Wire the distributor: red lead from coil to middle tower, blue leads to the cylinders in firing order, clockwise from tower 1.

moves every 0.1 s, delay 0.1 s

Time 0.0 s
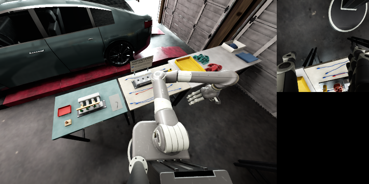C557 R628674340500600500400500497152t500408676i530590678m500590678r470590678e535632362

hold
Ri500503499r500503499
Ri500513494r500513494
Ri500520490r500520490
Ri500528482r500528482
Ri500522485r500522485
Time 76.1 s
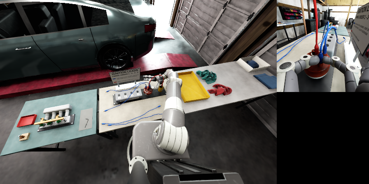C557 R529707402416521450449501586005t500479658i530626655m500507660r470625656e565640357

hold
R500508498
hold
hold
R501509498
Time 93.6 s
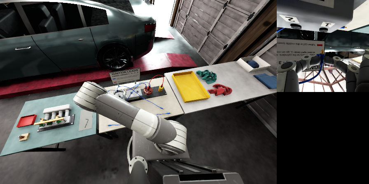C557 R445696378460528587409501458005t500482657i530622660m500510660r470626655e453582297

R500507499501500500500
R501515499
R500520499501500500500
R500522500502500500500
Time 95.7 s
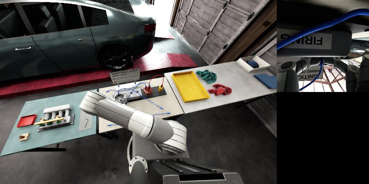C557 R445712378460525588409502458005t500482656i530622660m500511660r470626655e447601300

R501509498
R502509497
hold
R501509498
R501509499
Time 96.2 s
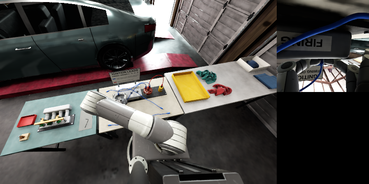C557 R445712378460525588409502458005t500482657i530622660m500511660r470626655e447601300

hold
R501509500
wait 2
R500505500
R500502500
R500501500
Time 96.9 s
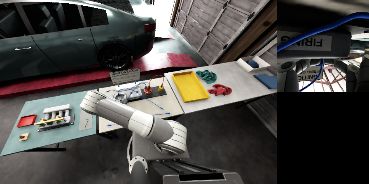C557 R445712377460526588409502458005t500482657i530622660m500511660r470626655e448600300

R500500500
R500499500
hold
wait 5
R500500501t500507496i500503498m500488493
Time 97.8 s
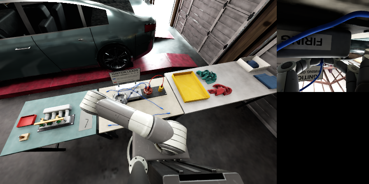C557 R445712377460526588409502458005t500482657i530622660m500510660r470626655e448600299

R500501501t500500501i500501500m500499500
Rt500498500m500501500
Rt500497500i500499501m500503500
Rt500496500m500503500
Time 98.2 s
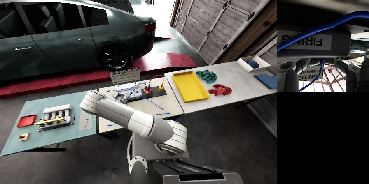C557 R445712377460526588409502458009t500480657i530622659m500512660r470626655e448600299

Rt500492501i500501500m500511500
Rt500490502i500502498m500512500r500499501
Rt500494501m500508500
Rt500499500i500503497
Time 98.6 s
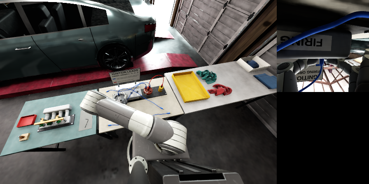C557 R445712377460526588409502458028t500472658i530621660m500523660r470626656e448601299

R500499499t500502500i500504496r500499501
R502495495
R505490489i500505496
R509485481t500501500
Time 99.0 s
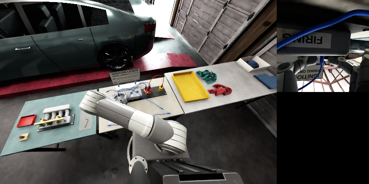C557 R446710375460526588409502458026t500474658i530622660m500523660r470625657e448598298

R513481474
R518480472499503501500i500501499
R522481473497507501500
R528483479494512502500
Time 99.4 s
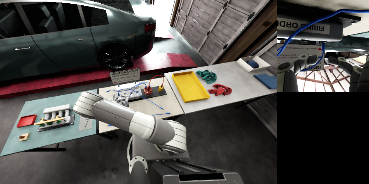C557 R454702363463528589408500462026t500474658i530625656m500523660r470625657e448589291

R532485485492517503500
R534486491491522503500e520459503
R534487493491524503500
R532488494493524503500
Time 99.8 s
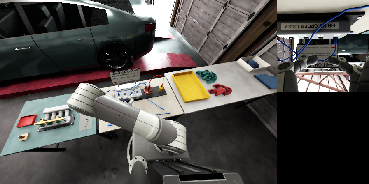C557 R469695358489538592401492491026t500474658i530625657m500523660r470625657e456572291

R530489494494524503500
R528490495495523503500
R527490495496523503500
R528490495497523503500
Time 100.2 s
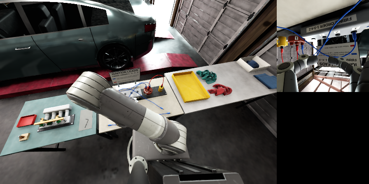C557 R482690356518545588404488525026t500474658i530625657m500523660r470625657e463561291

R528490495497523504500
R532491495497523506500
R536492495497523508500
R539496497498524508500
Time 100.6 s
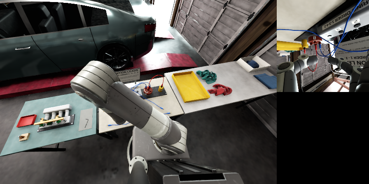C557 R497687353541551575419482556026t500474658i530625657m500523660r470625657e472552293

R539501499499524508500
R539506501499523509500
R540508502499522510500
R540509502498520510500
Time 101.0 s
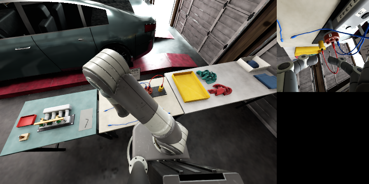C557 R515689353557559557447474580026t500474658i530625657m500523660r470625657e479550301

R540509502497519510500
R540509502496519510500
R540509501496519511500
R539510500495519511500
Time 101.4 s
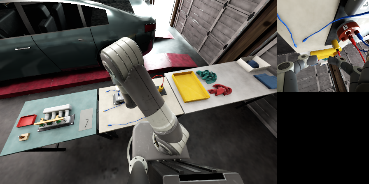C557 R532693353560571536477472593026t500474658i530625657m500523660r470625657e490547311

R538512498495518512500
R535513496495517513500
R532514494494516513500
R528514493495514513500
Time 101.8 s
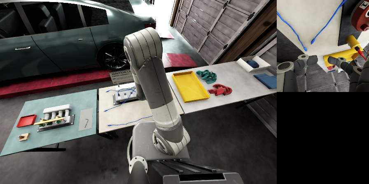C557 R547699351553584515507479597026t500474658i530625657m500523660r470625657e506545321

R525514493496513513500
R522514493496512512500
R520515494496510512500
R517519495498508514500
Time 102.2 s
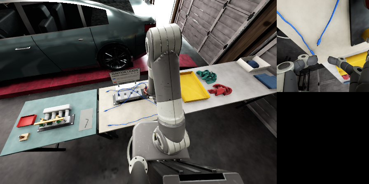C557 R557706347538592501527488595026t500474658i530625657m500523660r470625657e523545328

R513522496500507516500
R508518497501504514500
R503513499502501512500
R500511499503500511500
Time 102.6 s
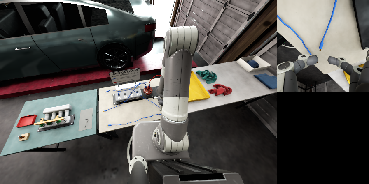C557 R560714346518598500535494593026t500474658i530625657m500523660r470625657e537549333

R500510500503500510500
R501505500502500506500
R501501500
hold
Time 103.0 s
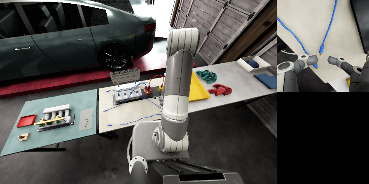C557 R560717346509600503536494593026t500474658i530625657m500523660r470625657e538551335

hold
hold
hold
R500504500499502498500
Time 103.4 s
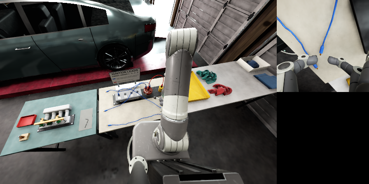C557 R560717346509600503536494593026t500474658i530625657m500523660r470625657e538551335

R500509501497505495500
R500514502496508492500
R500516502495509490500
R499516500495508489500
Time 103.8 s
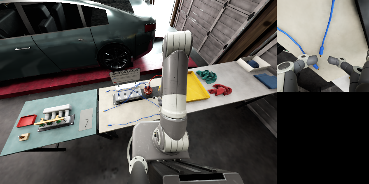C557 R561723347519598495545495589026t500474658i530625657m500523660r470625657e536557340

R500515501496508491500
R500513501498506494500
R500511500499503496500
R500509500
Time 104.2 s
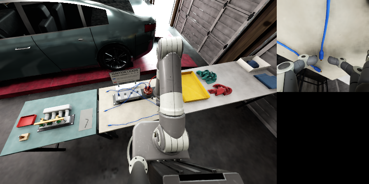C557 R561729346529595489552494585026t500474658i530625657m500523660r470625657e531565346

R500509501
R500507500e489509504
R500505500
R500504500
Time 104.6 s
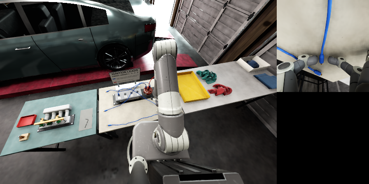C557 R561731347529595489552494585025t500475656i530625657m500523660r470625657e528568348

Rt500499502
hold
Rt500498503
Rt500501503m500496500
Rt500503502m500495500
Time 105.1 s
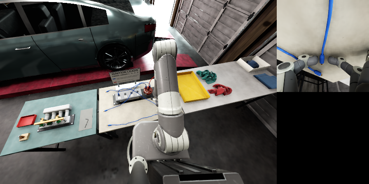C557 R561731347529595489552494585024t500476656i530625657m500523660r470625657e529568348

Rm500495500
R501503502m500495500
Rt500502502m500495500
Rm500495500
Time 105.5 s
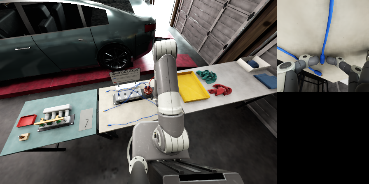C557 R561731346528595489552494585016t500478656i530625657m500517660r470625657e529568348

Rt500497501m500495500
Rm500495500
Rm500495500
Rt500498502m500496500
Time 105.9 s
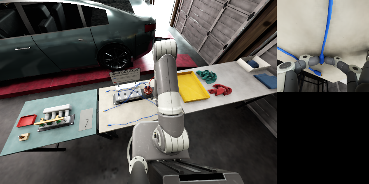C557 R561731347529595489552494585010t500478656i530625657m500512660r470625657e529568348

Rt500502501i500499501m500497498r500499501
Rt500508498i500495504m500489493r500494505
Rt500513495i500493506m500482487r500493506
Rt500514495i500493506m500480487r500493506
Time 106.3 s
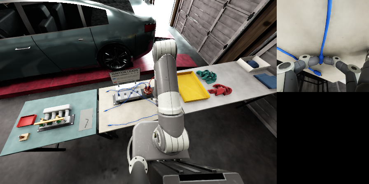C557 R561731347529595489552494585007t500479655i530623659m500509658r470622659e528568348

Rt500515494i500492506m500479487r500492506
Rr500492506
Ri500492506m500478486r500492506
Ri500492506r500492505
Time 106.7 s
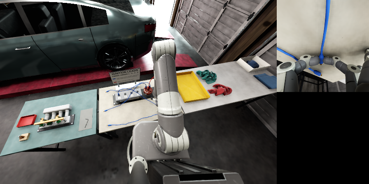C557 R561731347529595490552493585006t500480656i530620661m500509659r470613666e527568348

Rr500492505
Ri500507494r500509493
Ri500512489m500478485r500513490
Ri500512489r500513490
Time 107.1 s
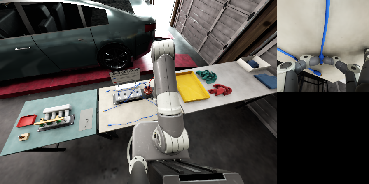C557 R561731347529595490552493585006t500480656i530621660m500509659r470611668e527568348

Ri500507493r500512491
Ri500499501r500507494
Ri500496504r500505496
Ri500496504r500503498
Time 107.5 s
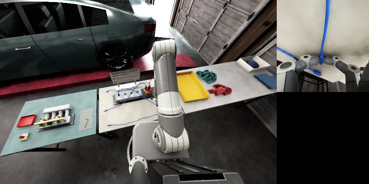C557 R561731347529595489552494585006t500481656i530630652m500510660r470624657e528568348

hold
hold
hold
hold
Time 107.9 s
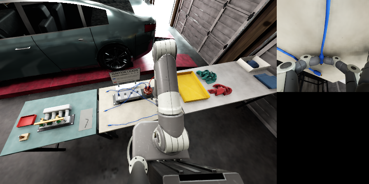C557 R561731347529595489552494585006t500481656i530627655m500510660r470625657e528568348

Re503502502
Re509502502
Re511502502
Re513502502
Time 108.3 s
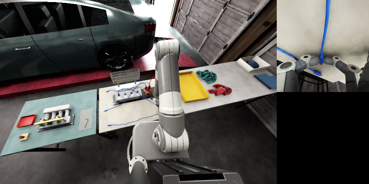C557 R561731347529595489552494585006t500481656i530627655m500510660r470625657e533567348

R500502500e514501501
R500498500e513497498
R500492500500500499500e511493495
R499484501501501497500
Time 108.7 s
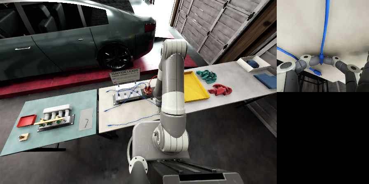C557 R561730347529595489552494585005t500481657i530627655m500509660r470625657e539566346

R498480503502503495500
R496481506504506492500
R495483508506508489500
R494485508507508487500
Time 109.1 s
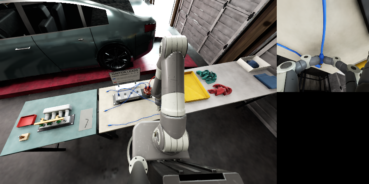C557 R560722349539592492558482580005t500481657i530627655m500509660r470625657e531560343

R494486508507508486500
R495487509508508486500
R495488510509508486500
R494488510510507486500
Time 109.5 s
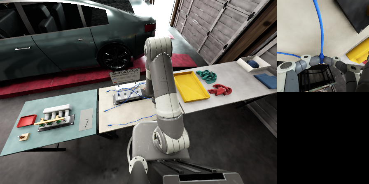C557 R558716353556583497561461568005t500481657i530627655m500509660r470625657e515561340

R494487509510507487500
R493487509512507488500
R494487509513506488500
R493488509514506489500
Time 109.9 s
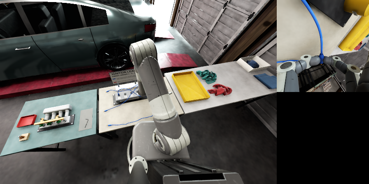C557 R555709357571571504559439553005t500481657i530627655m500509660r470625657e500564336

R492488509515505490500
R491489509515505490500
R490490509516505491500
R489492508517504493500
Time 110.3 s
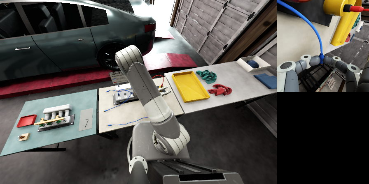C557 R552704361580558512553421531005t500481657i530627655m500509660r470625657e486568331

R488492508518502495500
R486493508519501497500
R486493508519501498500e469512477
R486493509519501499500
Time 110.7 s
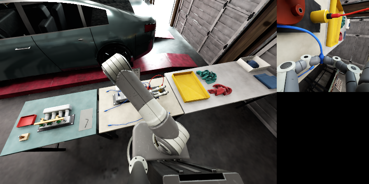C557 R546701365584549525549413506005t500481657i530627655m500509660r470625657e473573322

R485493509519500500500
R486493508520499502500
R486492508520499503500
R486492508520498505500
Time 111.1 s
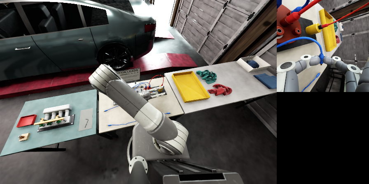C557 R540697369582541538551417480005t500481657i530627655m500509660r470625657e462577312

R485493509520497506500
R485493509519497507500
R486493509519497508500
R487494509519496510500
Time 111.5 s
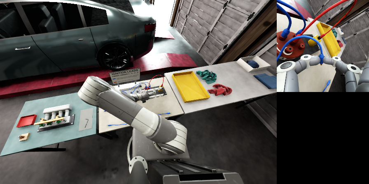C557 R533694374576537553561432459005t500481657i530627655m500509660r470625657e454581299

R487495510519495511500
R488497510518495511500
R490499511517495512500
R492500512517495513500
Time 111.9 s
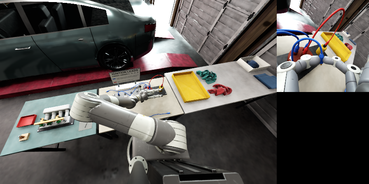C557 R528693379566532568574457449005t500481657i530627655m500509660r470625657e446591286

R493501512516494514500
R493502512515494514500
R493502511514495514500
R494502510512495513500
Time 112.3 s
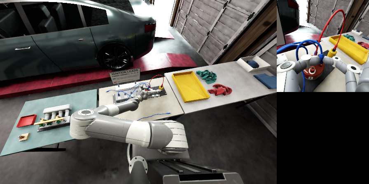C557 R525693385554528580584486448005t500481657i530627655m500509660r470625657e441606275

R495502508509495511500
R497501505505497507500
R499501502502499503500
hold
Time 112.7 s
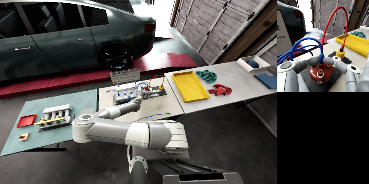C557 R523694387547526584587500451005t500481657i530627655m500509660r470625657e440611274

hold
hold
hold
R500506499501501500500
R500512499503501500500
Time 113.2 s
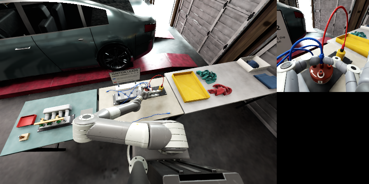C557 R523694387547526584587500451005t500481657i530627655m500509660r470625657e440612274

R500516499504500499500
R500518499503500499500
R501515499502500499500
R500511500
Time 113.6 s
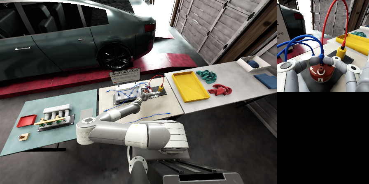C557 R523701387548522585587501451005t500481657i530627655m500509660r470625657e440623272

R500507500
R500505500
R500504500
R500503500
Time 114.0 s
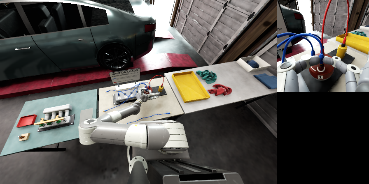C557 R523704387548521585587501451005t500481657i530627655m500509660r470625657e440625272

hold
hold
hold
hold
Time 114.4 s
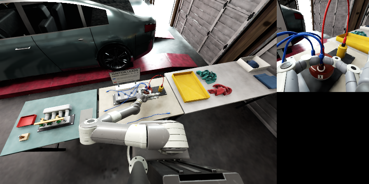C557 R523704387548521585587501451005t500481657i530627655m500509660r470625657e440625273

hold
R500504500
R500506500
R500508500
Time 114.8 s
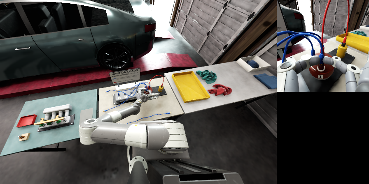C557 R523705387548521585587501451005t500481657i530627655m500509660r470625657e440626273

R500509500
R500510500
R501512501
R500512500
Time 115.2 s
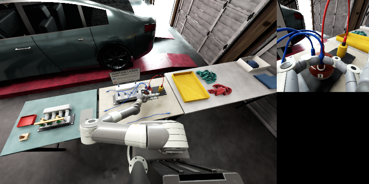C557 R523707387548521585587501451005t500481656i530627655m500509660r470625657e440627274

R500510499
R499508498
R499508497
hold
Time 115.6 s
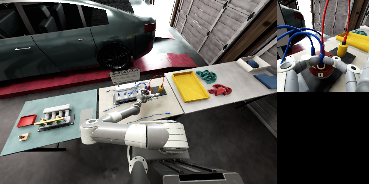C557 R523707387548520585587501451005t500481657i530627655m500509660r470625657e440628273

R499508498
R500508499
hold
R500508500
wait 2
R500505500
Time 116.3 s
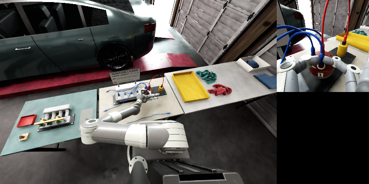C557 R523707387548520585587501451005t500481657i530627655m500509660r470625657e440628273

R500502500
R500500500500500500500
R500498500
hold
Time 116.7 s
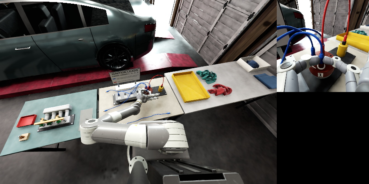C557 R523707387548521585587501451005t500481657i530627655m500509660r470625657e440627273

hold
Rt500510495m500483489r500502498
R500500500t500503499m500494497r500501499
Rt500499500m500501500r500501500
Rt500498500m500502500r500501500
Rt500496500m500503500
